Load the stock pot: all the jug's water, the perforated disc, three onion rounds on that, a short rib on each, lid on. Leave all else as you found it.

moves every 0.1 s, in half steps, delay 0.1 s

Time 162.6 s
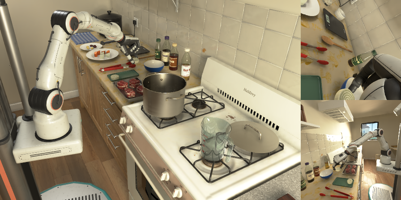C531 R475666663540592501529486595029t521532677i521602678m509563591r486559582l469559574e405574540

R562462393512528495500
R561460395507526496500
R559456396505524496500
R556452396502522496500
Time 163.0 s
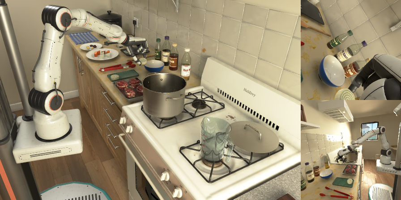C531 R488658640543590502546476585029t521532677i521602678m509563592r486560581l469559574e402567525

R553450395499522498500
R551448395498522501500
R549452394497522503500
R548456389494522502500
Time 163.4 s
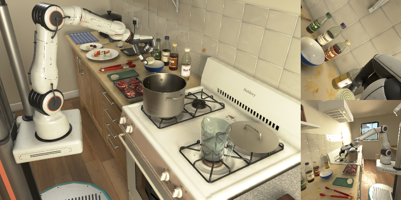C531 R500647618543590497559474576029t521532677i521602678m509563592r486560581l469559574e398562512

R544464388493522504500
R542472384492522506500
R542480382494524508500
R541486380492524509500
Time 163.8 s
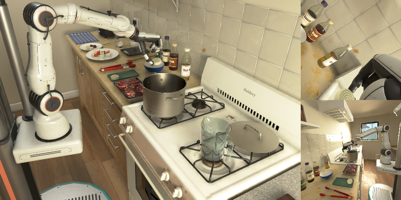C531 R510639593539591488571478567029t521532677i521602678m509563592r486560581l469559574e393561504

R538492380491524511500
R536494378491524511500
R535498380489524512500
R532502382489524512500
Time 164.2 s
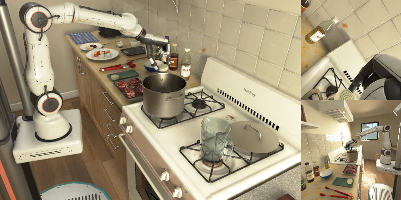C531 R518637567529593478583486554029t521532677i521602678m509563592r486560581l469559574e391560500

R530504392489524512500
R527504404491520511500
R521504425492514506500
R513502447494510505500
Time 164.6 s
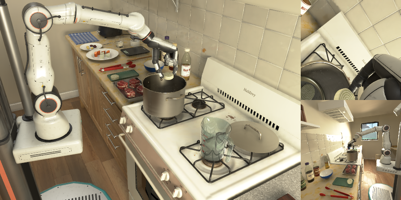C531 R523638545518594470591496541029t521532677i521602678m509563592r486560581l469559574e393560500

R506500469495506504500
R503500487
hold
hold
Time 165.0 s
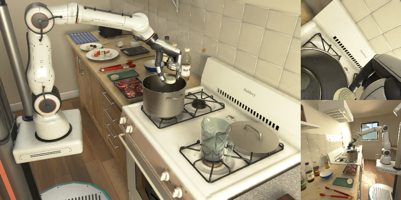C531 R526639535512593466594500535029t521532677i521602678m509563592r486560581l469559574e395561500

R499498498499502498500
hold
hold
hold
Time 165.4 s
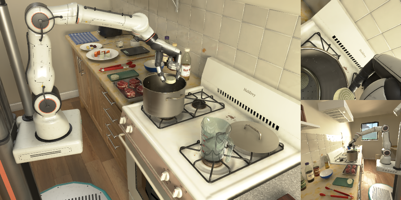C531 R526639535513593465594500534029t521532677i521602678m509563592r486560581l469559574e395561500

R497522500
R497548500
R496572498
R497584497
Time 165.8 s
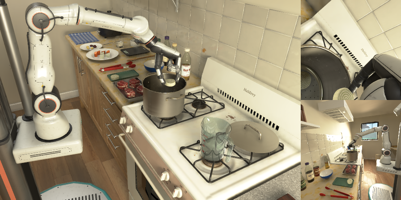C531 R526644535512593465594500534029t521532677i521602678m509563592r486560581l469559574e396561500

R496594498
R496596498499498498500
R496588498
R497576500
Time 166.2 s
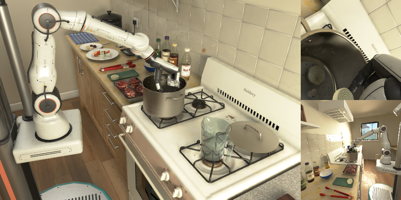C531 R525664535512593464594501535029t521532677i521602678m509563592r486560581l469559574e401562503

R497556500
R496542498
R497532497
R497528497
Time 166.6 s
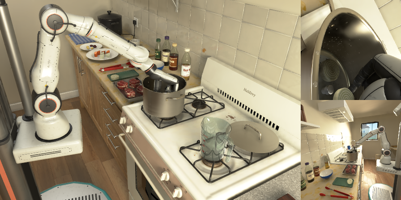C531 R525678535513593464594500535029t521532677i521602678m509563592r486560581l469559574e406563505

R499514498
hold
R499498498
hold
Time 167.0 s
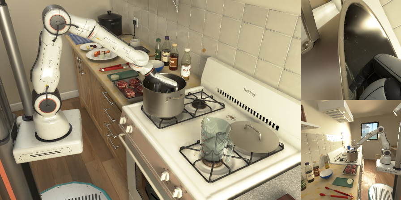C531 R525682535513593465594500535029t521532677i521602678m509563592r486560581l469559574e408564506

hold
Rt500503500i500497500m500500503r500499502l501499502
Rt500496500i500503500m500500508r500496505l501498505
Rt500492500i500507500m500498511r500499507l501498509
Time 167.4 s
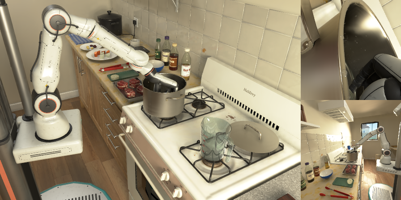C531 R525682535513593465594500535030t521531677i521602678m509563592r486560582l470558575e408564506

Rt500492500i500507500m500499510r500499505l500498507
Ri500505500r500500503l500499505
Rt500498500r500500503
Rr500500503
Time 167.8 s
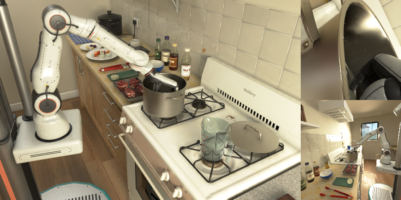C531 R525682535513593465594500535041t521523677i521610678m509561605r486558589l470555583e408564506

Rr500500503
hold
R499494498r500500502
R499476498
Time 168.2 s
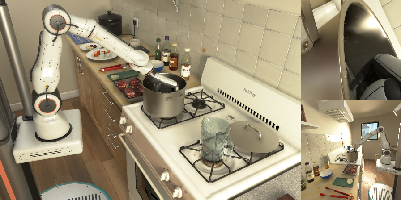C531 R525682535513593465594500535042t521523677i521611678m509562605r486557593l470555584e408564506

R499454498
R499430498
R499410498
R499396498
